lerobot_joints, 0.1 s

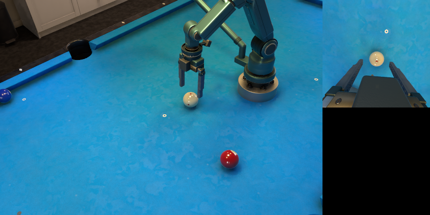R joints 19 17 111 1 49 -20, 240 -119 82, 5 0 -100, 0 -100 0, 80. Camera 850 514 815, -44 -59 -68, -75 65 -8
{"j1.pos": 18.6, "j2.pos": 16.7, "j3.pos": 111.4, "j4.pos": 1.3, "j5.pos": 49.0, "j6.pos": -19.5, "grip.pos": 100}

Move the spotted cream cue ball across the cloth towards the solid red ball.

{"j1.pos": 18.5, "j2.pos": 17.0, "j3.pos": 111.9, "j4.pos": 1.1, "j5.pos": 48.2, "j6.pos": -19.3, "grip.pos": 100}
